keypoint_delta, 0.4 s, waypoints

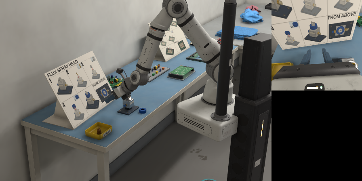R -132 821 1862, -66 65 37, 51 2 86, 40. Camera 918, 0 38 92, 100 0 0

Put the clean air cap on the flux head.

R510504628536504575575504538
